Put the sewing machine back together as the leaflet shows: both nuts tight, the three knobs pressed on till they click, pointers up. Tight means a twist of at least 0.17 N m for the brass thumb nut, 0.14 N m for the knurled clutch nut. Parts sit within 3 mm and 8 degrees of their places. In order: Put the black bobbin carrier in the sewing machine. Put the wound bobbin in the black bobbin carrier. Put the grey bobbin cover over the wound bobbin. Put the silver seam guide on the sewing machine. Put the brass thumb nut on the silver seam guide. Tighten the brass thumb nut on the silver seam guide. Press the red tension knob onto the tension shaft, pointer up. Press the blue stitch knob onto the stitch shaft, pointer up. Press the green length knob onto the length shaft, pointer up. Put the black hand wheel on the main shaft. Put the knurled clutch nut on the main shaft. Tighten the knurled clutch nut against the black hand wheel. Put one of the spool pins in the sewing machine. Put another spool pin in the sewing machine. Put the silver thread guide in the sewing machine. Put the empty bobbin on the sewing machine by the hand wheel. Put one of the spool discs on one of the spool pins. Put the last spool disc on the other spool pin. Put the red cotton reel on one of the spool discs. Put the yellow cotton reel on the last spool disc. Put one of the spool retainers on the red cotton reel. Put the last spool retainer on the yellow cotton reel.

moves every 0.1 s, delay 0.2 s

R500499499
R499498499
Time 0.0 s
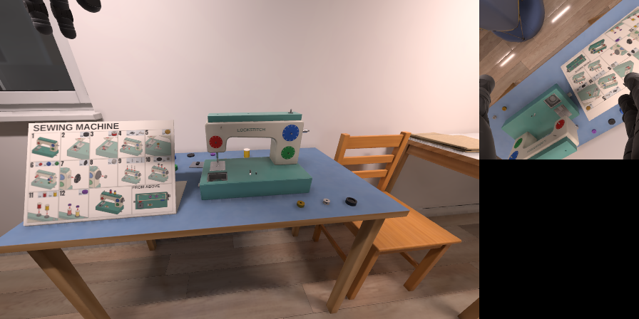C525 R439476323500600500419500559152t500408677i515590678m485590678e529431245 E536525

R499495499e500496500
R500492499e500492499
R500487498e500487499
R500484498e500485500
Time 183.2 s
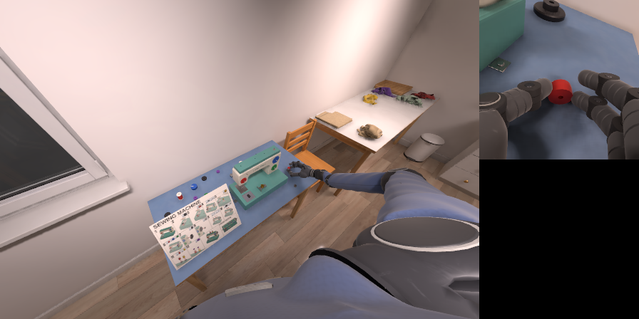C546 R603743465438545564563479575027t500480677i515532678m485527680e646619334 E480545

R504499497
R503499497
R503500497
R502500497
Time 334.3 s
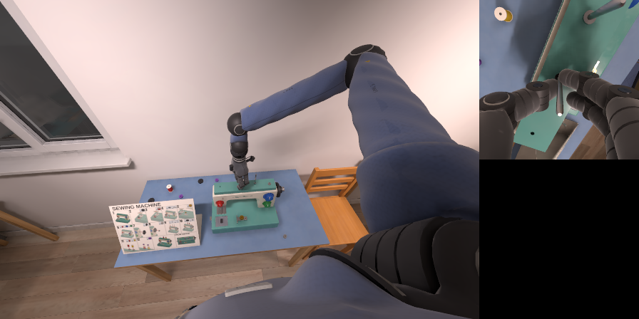C546 R500675381500600501544501410002t500490676i515509676m485521678e594538385 E480545

R499499498
hold
hold
R500500498t500500499i500498499
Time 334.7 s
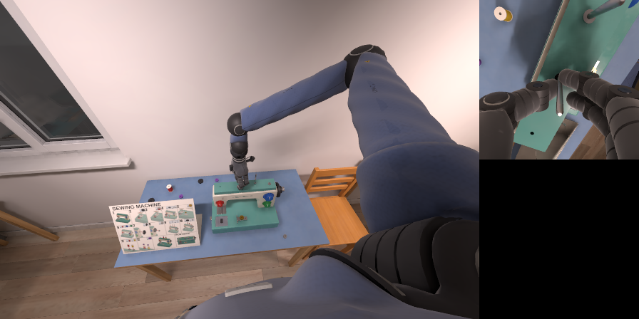C546 R500676381500600501544501410002t500490676i515509676m485521678e594538385 E480545

R500499498t500500499i500499500
Rt500499500i500501500m500501500
Rt500499500i500502500m500503500
Rt500497500i500504500m500504500
Rt500496500i500505500m500505500
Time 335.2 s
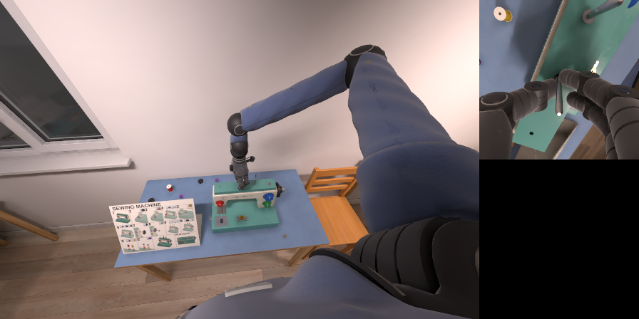C546 R500676380500600501544501410005t500488676i515510676m485522678e594538385 E480545

Rt500486500i500512501m500509500
Ri500511501m500505500
Ri500509501m500501500
Rt500497501m500496500
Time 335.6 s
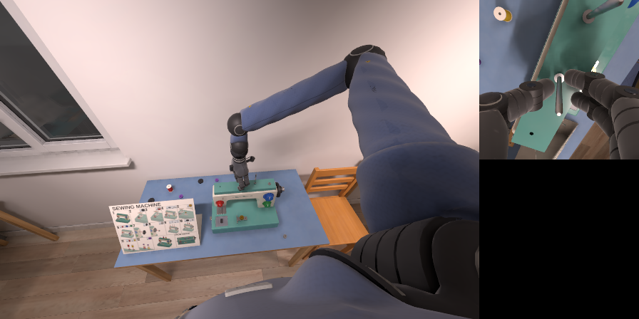C546 R500676380500600501544501410025t500477676i515520677m485529678e594538385 E480545

Rm500495500
hold
hold
hold
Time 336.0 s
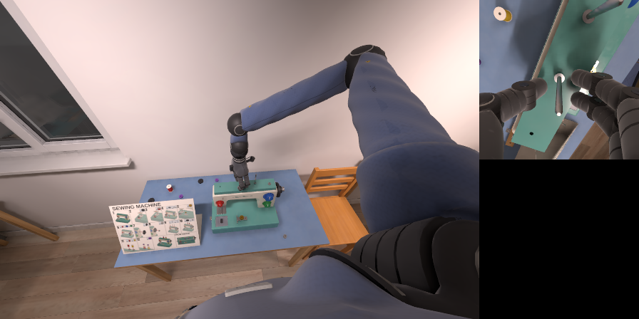C546 R500676380500600501544501410028t500474677i515524678m485525678e594538385 E480545

R499497499
R499486499e504491498
R499474498e508483496
R499462498e509478494
R499456498e510477493
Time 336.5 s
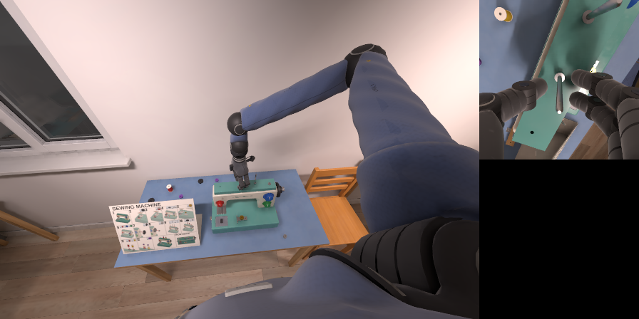C546 R500672380500600501543501410028t500474677i515524678m485524678e595534384 E480545

R499457498e510477493
R500466498e507482494
R499480499e505489496
R498492499
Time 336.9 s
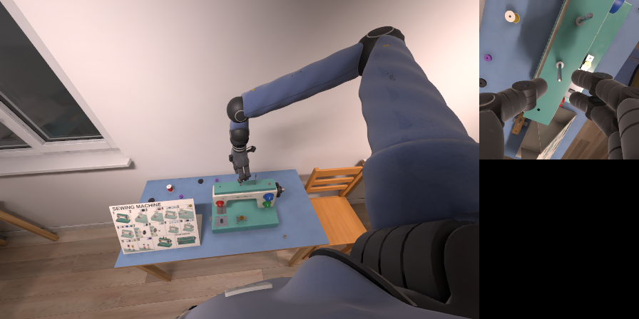C546 R500656380499600502544502410028t500474677i515524678m485524678e598525382 E480545

hold
hold
R495488499500501500500t500504499i500497500m500496500
R488478499500503500500t500503499i500499500m500499500
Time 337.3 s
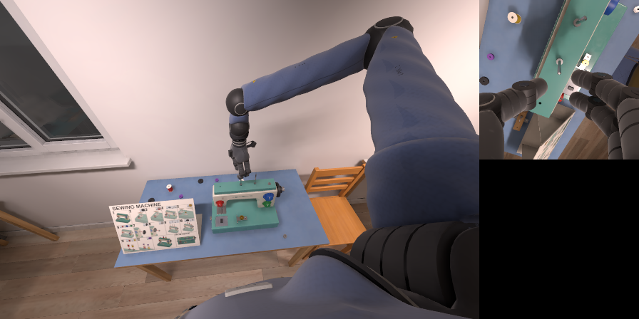C546 R500652380500600501544501410028t500474677i515524678m485524678e598523381 E480545

R473476500500506500500t500506498i500497499m500496499
R457481502500510500500t500501500i500501500m500499500e463491509
R442493503500516500500t500503499i500498499m500497499e449499514
R435507503499520501500t500499501i500499501m500499501e443509515
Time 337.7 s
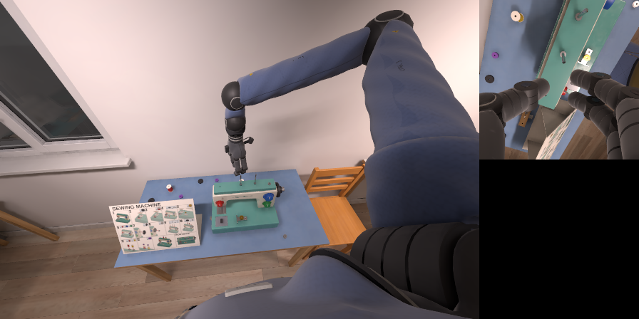C546 R492644381499600501537501407021t500478676i515522677m485522677e588518383 E480545

R436521502499523502500t500501500i500500501m500499500e445520514
R441531500500525502500t500504499i500497500m500497499e449529513
R446539499500524503500t500500501i500499500m500499500e453538511
R449543499500523503500t500498501m500501501e454541508
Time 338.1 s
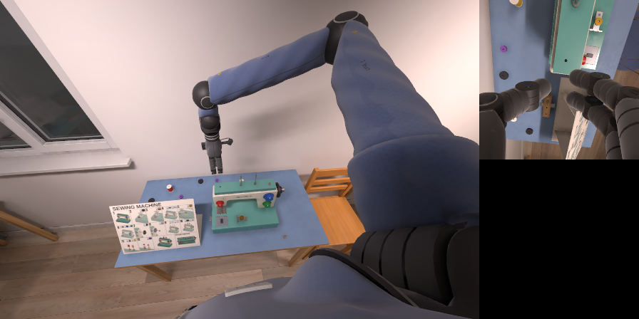C546 R466650383499600499507499400020t500479676i515522678m485520678e563525389 E480545

R451547498500522503500t500497501e455543505
R452549498500521502500
R453551498500519502500
R455551499500518503500
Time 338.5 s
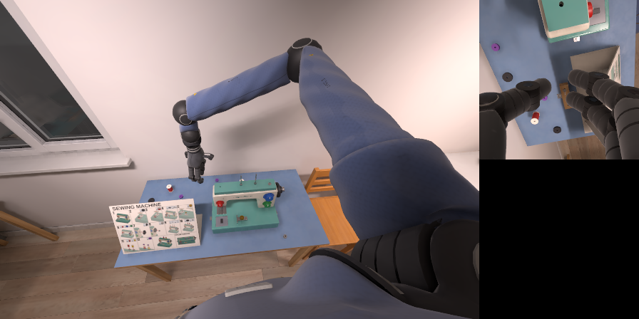C546 R444668383496600499474498404020t500478677i515520678m485520678e542542391 E480545

R457553498500516503500e464547495
R459554498500515502500e462547492
R461555497501514502500e462548489
R464556497501512502500e464549486
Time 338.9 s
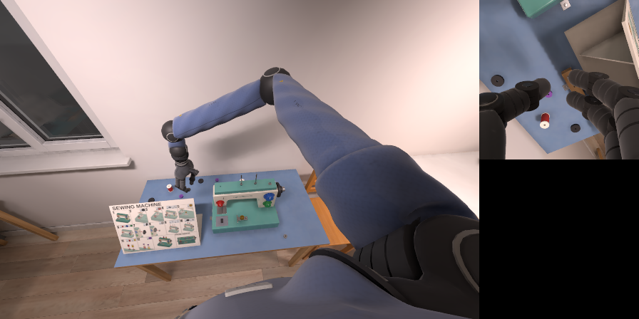C546 R425691382494600498450495413020t500478677i515520678m485520678e524562389 E480545

R469550497501509502500e468543485
R476546497501507501500e475537486
R485535498501504501500
R492524499501502501500
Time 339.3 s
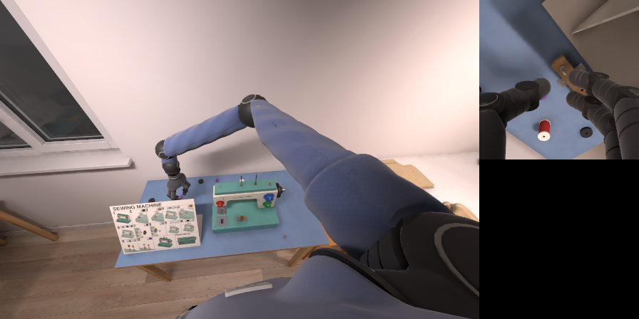C546 R410715381493600498437494423020t500478677i515520678m485520678e510580383 E480545

R497512501
hold
hold
hold
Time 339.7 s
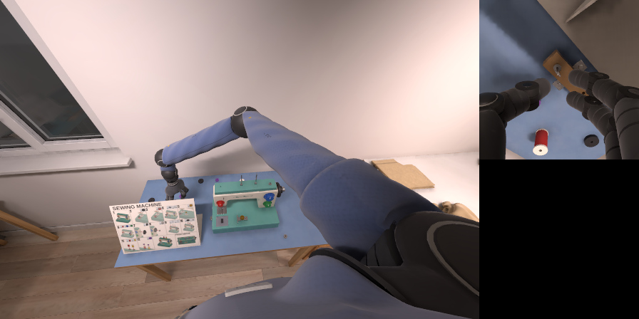C546 R407723382493600499434494425020t500478677i515520678m485520678e508584381 E480545

hold
hold
hold
R501499499
hold
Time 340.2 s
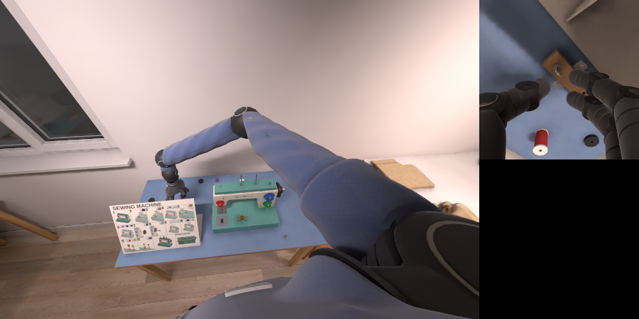C546 R407723382492600499434494425020t500478677i515520678m485520678e508584381 E480545

hold
hold
R498509500500501500500
R496518501
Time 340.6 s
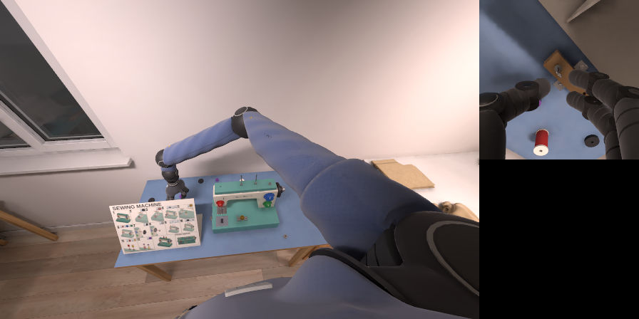C546 R407723382492600499434494425020t500478677i515520678m485520678e508584381 E480545

R496521501
R497516500
R499512498
R500507499
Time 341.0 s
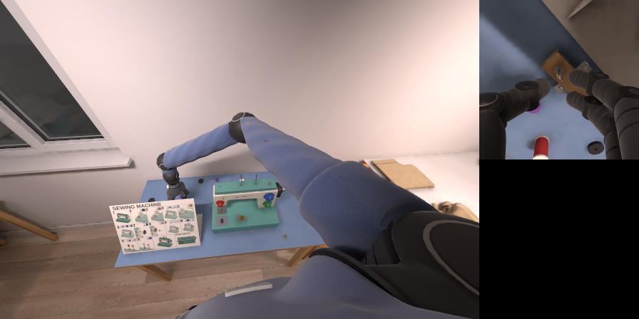C546 R406732382492600498434494425020t500478677i515520678m485520678e505590379 E480545

R500503499
hold
hold
Rt500503501i500497501
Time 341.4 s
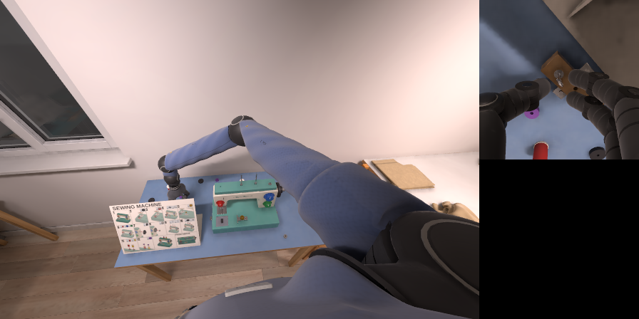C546 R406734383492600499434494425020t500478677i515520678m485520678e505592378 E480545

Rt500506500i500494498
Rt500506499i500494498
Rt500507498i500494498
Rt500507498i500494498
Rt500506499i500494498
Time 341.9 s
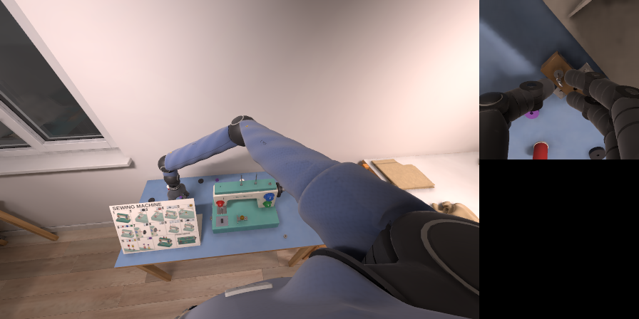C546 R406734383492600499434494425011t500484676i515514676m485520678e505592378 E480545

Rt500506499i500494498
Rt500506498i500495498
Rt500506498i500495498
Rt500507498i500494498
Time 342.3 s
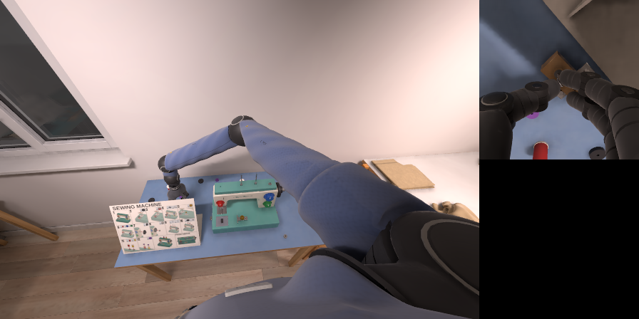C546 R406734383492600499434494425001t500491675i515509675m485520678e505592378 E480545

hold
Rt500506498i500494497
Ri500494497
Rt500506497
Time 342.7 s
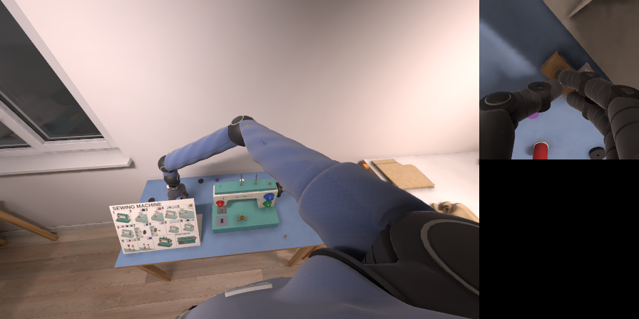C546 R406734383492600499434494425000t500493675i515509675m485520678e505592378 E480545

R500498499
R501496500
R500493500
R500491499
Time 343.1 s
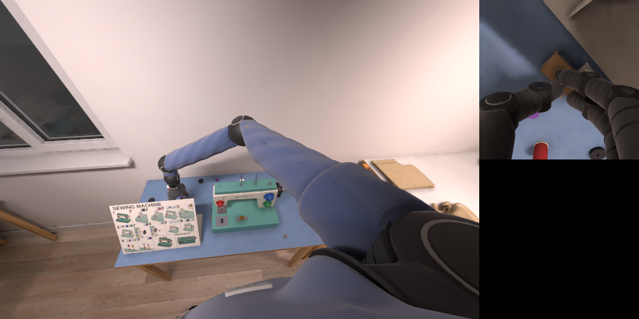C546 R406733383492600499434494425000t500494674i515510675m485520678e505591378 E480545

R500490499e499493501
R500488499
R499486499
R499487498
